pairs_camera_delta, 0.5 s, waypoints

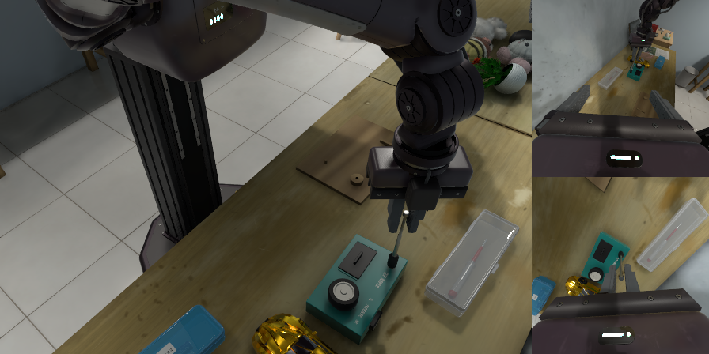R 186 61 601, 5 69 72, 100 -1 -6, 15. L 383 -282 736, -28 91 -32, -96 -23 18, 110. Base. Camera 619, -5 -70 -72

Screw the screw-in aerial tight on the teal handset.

R: position x=+0 y=+0 z=-1 rotation rx=-1.1 ry=-15.7 rz=-15.8 grip=-15 | L: position x=+0 y=+0 z=+0 rotation rx=+0.0 ry=+0.0 rz=-0.1 | base forward=+0 left=+0 turn_left=+0.0
